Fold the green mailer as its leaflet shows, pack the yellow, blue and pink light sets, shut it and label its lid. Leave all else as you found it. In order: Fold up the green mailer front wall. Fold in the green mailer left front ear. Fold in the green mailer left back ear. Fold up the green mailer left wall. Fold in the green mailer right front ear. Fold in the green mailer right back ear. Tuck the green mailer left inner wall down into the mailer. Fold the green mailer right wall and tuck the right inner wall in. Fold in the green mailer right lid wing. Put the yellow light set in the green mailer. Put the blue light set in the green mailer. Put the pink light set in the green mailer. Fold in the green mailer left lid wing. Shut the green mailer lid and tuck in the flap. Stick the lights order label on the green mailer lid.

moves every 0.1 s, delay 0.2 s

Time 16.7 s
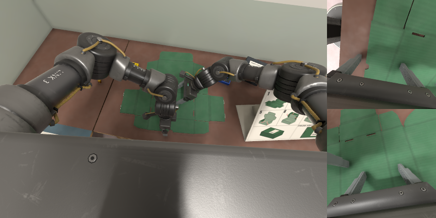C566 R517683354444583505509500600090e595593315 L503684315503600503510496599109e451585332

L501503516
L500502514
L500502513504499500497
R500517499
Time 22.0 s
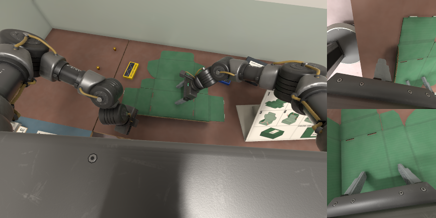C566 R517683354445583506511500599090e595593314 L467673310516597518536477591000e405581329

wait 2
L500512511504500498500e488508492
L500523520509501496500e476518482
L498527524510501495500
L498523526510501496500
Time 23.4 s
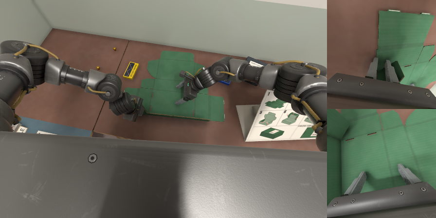C566 R517683354445583506511500599090e595593314 L472682330518595524529471591029e404586327

L533493488484489504500e545496511
L535494488488491502478
L530497493493495501500
L523500499497498500466
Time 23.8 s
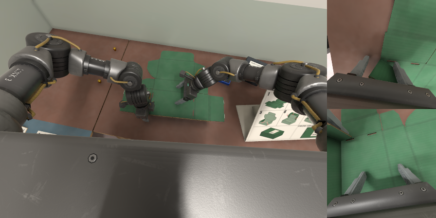C566 R517683354445583506511500599090e595593314 L482680325510599505516494599068e421585332

L515501506
L511501510500500500475
L506501508
hold
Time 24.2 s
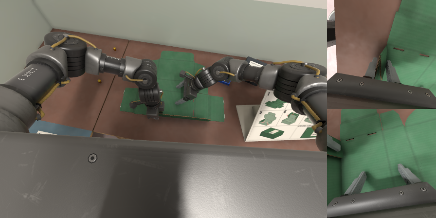C566 R517683354445583506511500599090e595593314 L492679324509600499511500599020e431585333

hold
hold
hold
hold
hold
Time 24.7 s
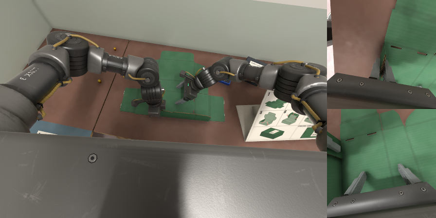C566 R517683354445583506510500599090e596593314 L493679325508600499511500599010e432585333

L500501502500500500500
hold
hold
hold
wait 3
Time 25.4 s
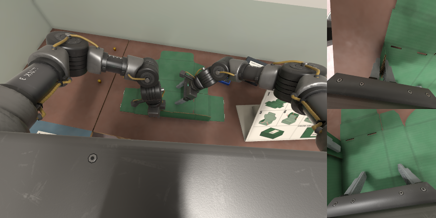C566 R517683354445583506510500599090e595593314 L492679325508600500511499599010e432585333

hold
L500501502500500500525
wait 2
L499501502499500500500
L500500503499500500524
L502494506499501499500
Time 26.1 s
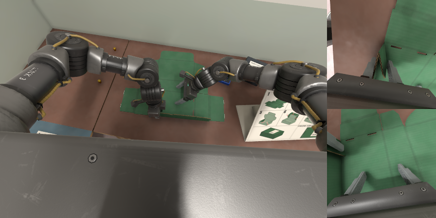C566 R517683354445583506510500599090e595593314 L492679325508600500511499599036e432585333

L504484508
L503469508
L499459511500500501488
L488465525500500503500
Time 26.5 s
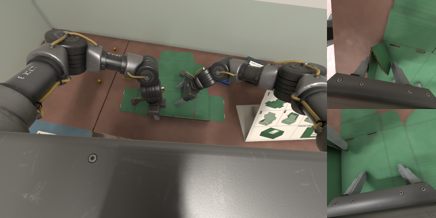C566 R517683354445583506510500599090e595593314 L493676326509600499512500599060e431583334

L477478542500500504463
L470492552499500505500
L468501554500500505472e490485503
L466511554500500504500e493491502
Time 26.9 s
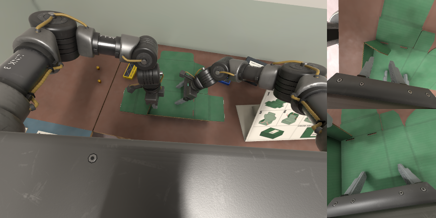C566 R517683354444583506510500599090e595593314 L489662335506600500512499599036e428572338

L465519552500500503491
L464527549
L465531546
L467533541
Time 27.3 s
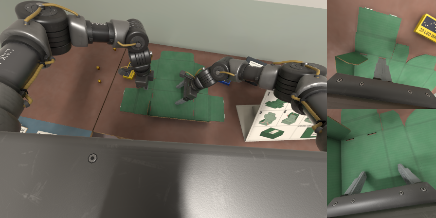C566 R517683354444583506510500599090e595593314 L476665356500600500512500599000e425568338

L474531534
L485530522
L496528511
L501524504
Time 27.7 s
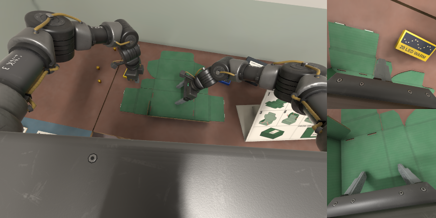C566 R517683353445583506510500599090e596593314 L463677372500600499512501599000e427574336

L504517502
L507509501
L511506500
L516506499
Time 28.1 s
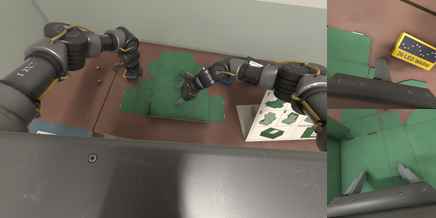C566 R517683354444583506510500599090e595593314 L462685374500600500512500599000e432580335

L518506499
L512506500
L509506500
L508506500
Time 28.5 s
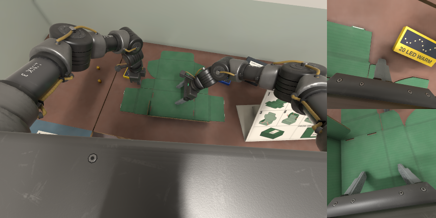C566 R517683354445583506510500599090e595593315 L465685374499600500511500599000e436581335

R500517498
hold
hold
R499517498 L507502500
L508498500
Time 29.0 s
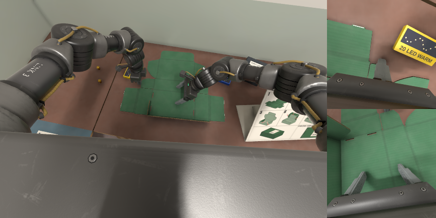C566 R518683354445583506510500599090e596593315 L466685374498600500511500599000e437581335

L509492500
L511487500
L515481500
L519478499
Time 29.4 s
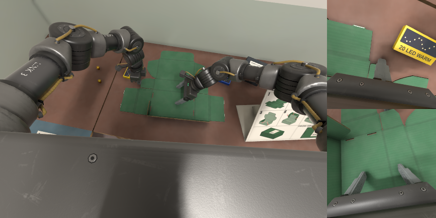C566 R517683353445583506510500599090e596593314 L466683374498600500511500599000e436580335

L528479498
L536484498e516489502
L541492497499500498500e525494500
L542498497499500497500e528498499
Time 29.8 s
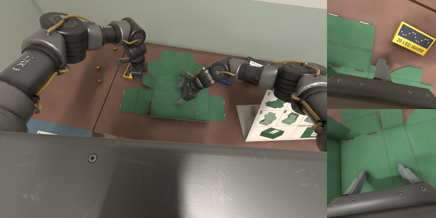C566 R518683354445583506510500599090e596593315 L471674374499600501511500599000e435574337

L540504497499500494500
L538509498499500491500
L533518498499500489500
L528525499499500489500
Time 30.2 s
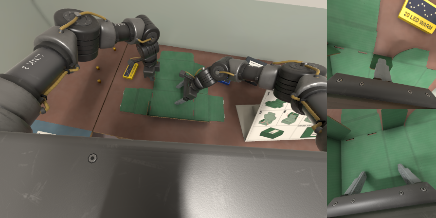C566 R517683354444583506510500599090e595593314 L486672371503600500511500599000e444573337

L519526500499500491500
L512523501499500493500
L504515502499500496500
L501507502
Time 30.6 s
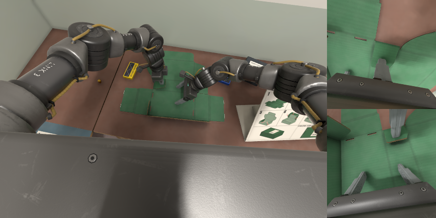C566 R517683354445583506510500599090e595593314 L498679370517599499511500599000e449580334

R500502502500500500500 L500505502499500500510
L500503502499500500505
hold
hold
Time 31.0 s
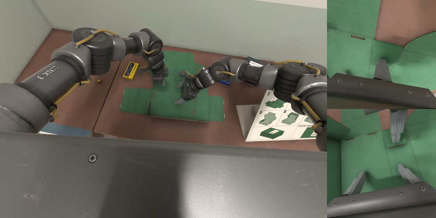C566 R517683353445583506510500599090e596593314 L499682370520598498511500599000e450582332

hold
R500505500 L493490500501500505500
R500508500 L484479501502500509500
R500511500 L469474502502501510500
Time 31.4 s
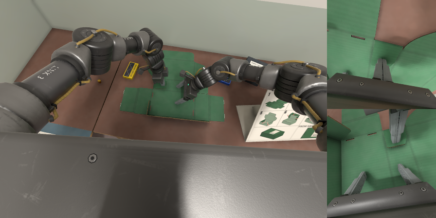C566 R517682353444583506511500599090e596593313 L499682370520598498511500599000e450582332

R500513499 L455480499500501508500
R500514499 L443490495500500508500
L438499489500500508500
L438506482500500505500e444496498
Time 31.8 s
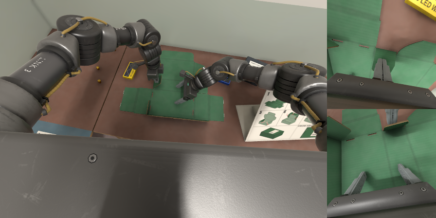C566 R517683354443582506510500599090e595593314 L488673370508600500512499599000e441575336

L441509478
L441511476
L443512475
L446513477
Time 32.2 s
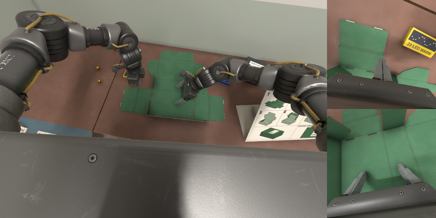C566 R517683354443582506510500599090e595593314 L463674363500600501512499599000e418573336

L453514480
L469519487
L486523494
L497521499e504509499
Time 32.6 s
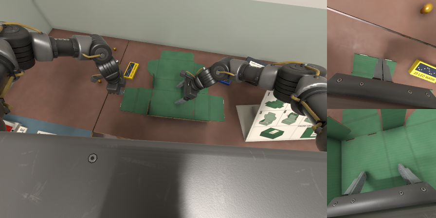C566 R517683354443582506510500599090e595593314 L442678353500600501512499599000e397575329

L503516501
L507509502
L512507501
L517507501
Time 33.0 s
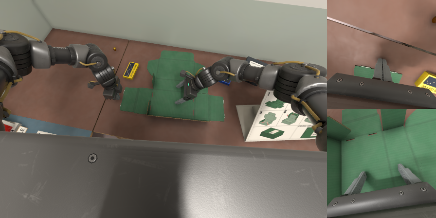C566 R517683354443582506510500599090e595593314 L438685351500600501512499599000e396578327

L522507500
L521507500
R500514499
hold
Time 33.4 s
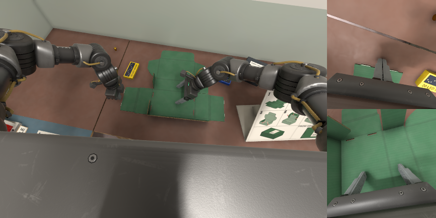C566 R518683354444583506511500599090e596593314 L441685351499600501512499599000e399578328

hold
L509504501
R500514499 L509500501
L508495501
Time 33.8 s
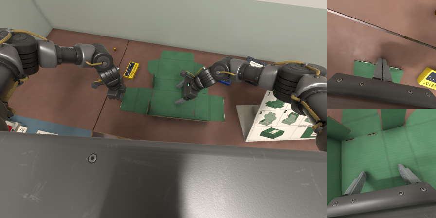C566 R518683355444582506511500599090e596593314 L442685351499600501512499599000e400578329

R500514499 L510488501
L513482501
L517479500
L524478500
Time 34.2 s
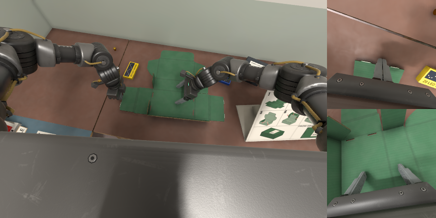C566 R518683354444582506510500599090e596593314 L443682350498600501512499599000e400577328

L531479499
L539487498
L545497497
L542504497499500499500e532505509
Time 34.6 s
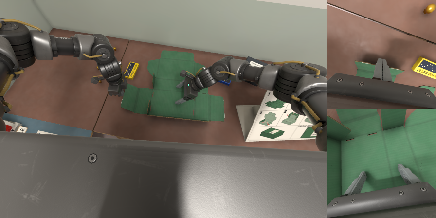C566 R518683354444583506510500599090e596593314 L447673350498600501512499599000e401572331

L538506498e533505508
L535510498
L531516498
L525520499
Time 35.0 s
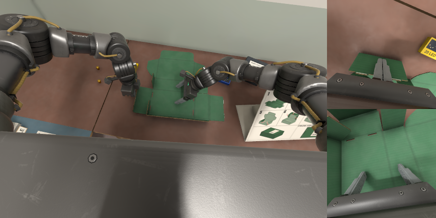C566 R517683354443582506510500599090e595593314 L463672348500600501512499599000e412573334

L517519500
L503506502
L489491503
L475485505
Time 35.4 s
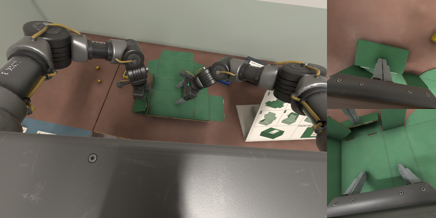C566 R517683354443582506510500599090e595593314 L473678346500600500512500599000e422579334

L466490506
L470506506
L479520505
L488526503
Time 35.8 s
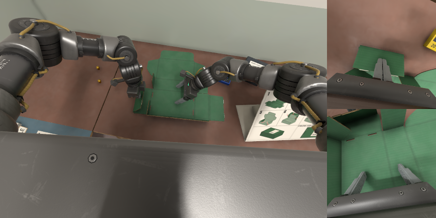C566 R517683354443582506510500599090e595593314 L466674347500600501512499599000e414576334

L492524503e500510496
L495519502
L497514503
L504508502
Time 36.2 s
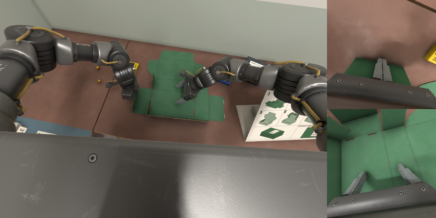C566 R517683354443582506510500599090e595593314 L459682348500600500512500599000e411580332

L510504501
L512501501
L510497501500500498500
L511491501499500492500
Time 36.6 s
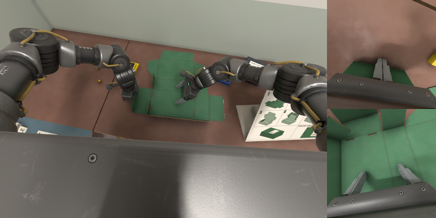C566 R517683354444582506510500599090e596593314 L460685349500600501512499599000e413581332

L513485500498500485500
L519479499497500477500
L526476499497501472500
L534478498497501478500
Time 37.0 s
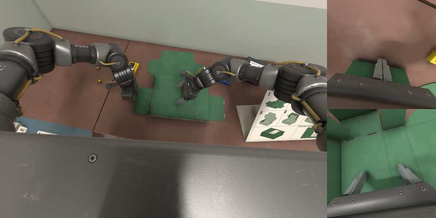C566 R518683354444582506510500599090e596593314 L460682348506600500511499599000e408580331

L540483498
L543491498500501500500e528498513
R499514499 L532498499500500508500
R499514499 L516498501501500507500
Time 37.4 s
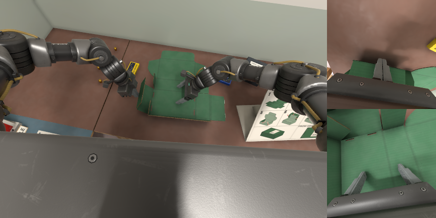C566 R519683355445583506510500599090e597593315 L470672347532595497512499599000e399578328

L503500501
R499514499 L498501501
hold
hold
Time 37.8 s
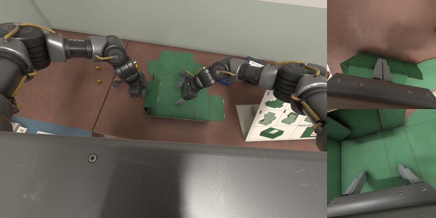C566 R517683354443582506510500600090e595593314 L476671346524597498512499599000e407577332

L487499503500499505500
L471495504500499510507
L457486505500499514500
L455474504500499515514
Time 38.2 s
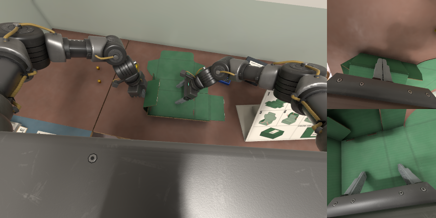C566 R517683354444582506510500599090e595593314 L475671346522598498512499599000e406576332

L469458503500499511500e491464506
L489448501500500505517e495459507
L513450499e511456511
L531459497499500500520e528460514
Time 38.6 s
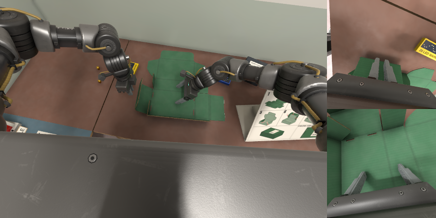C566 R517683354444582506510500599090e595593314 L459660347505600499510500599014e403566334

L547477496e547470516
R499512499500500499494 L557493495499500501521e556488513
R501502498 L562504495e560501509
R505490494500500498477 L560510495500500500513e559508505
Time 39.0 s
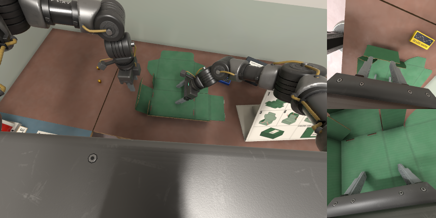C566 R517683354444582506510500599090e595593314 L470643345504600500510500599048e412550339

R513477484502499495500 L546522495
R520467471504497492475 L530534494500500500505
R526468460506495489500 L515541496
R528474455507494486471e531476494 L507545498500500499504
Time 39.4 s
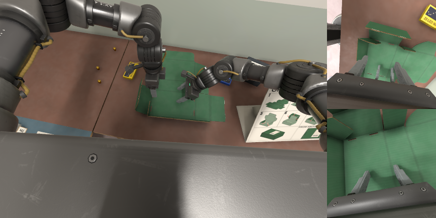C566 R520679350446584506510499600067e600590312 L493647341503600499510501599075e435553339

R529477454508493485500e524477496 L502546500
R529478454508493485477e518479498 L501546500501500499505
R530481452507494485500 L502544500501500500500
R530485449507494486490 L503541499
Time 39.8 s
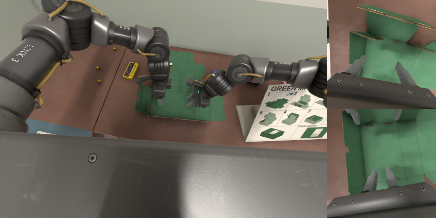C566 R531667334461592511501488599024e613581310 L497665341503600498510501599084e442566338

R528491447506494487500 L503533499
R526499448505495488500 L501525499
R522512459504496490500 L500519501
R516523472503497493500 L499516500
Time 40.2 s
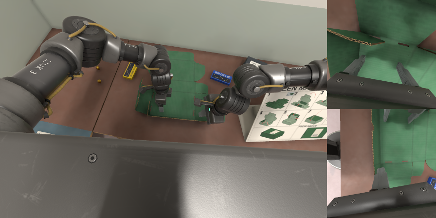C566 R542661313478596518490479597000e617577310 L498681340503600499510501599089e446578334

R510529487502498496500 L499515500
R506529500e507519483
R503526510502500500500 L499515500
R501524515504500501500
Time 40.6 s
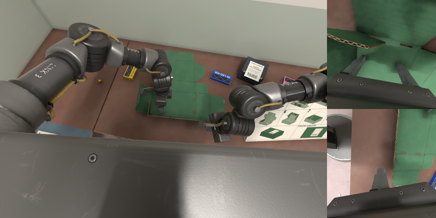C566 R549668302487596523483475595000e616585308 L499684342503600500510500599088e448580334

R502525522506500501500
R503525529507500501500
R503516536505501501500
R499506538501502501526
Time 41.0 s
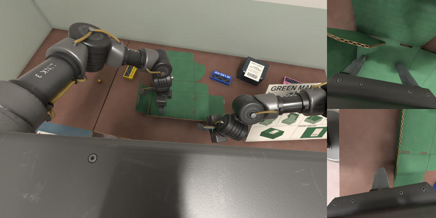C566 R550678306487595528483470594000e621591299 L499684342502600500510500599088e448580334

R493499531496505500500
R488499519491508499540
R483498509488509499540e469495529
R480496503486510499540e466495528
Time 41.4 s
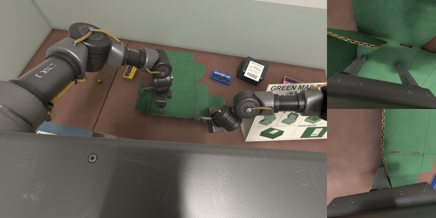C566 R550682319487594530486468594003e620592300 L498684342502600500510500599088e447580334

R475494499484511499538e462495527
R469493496483512500518e460496525
R465493496486510500500
R465495496490507500479
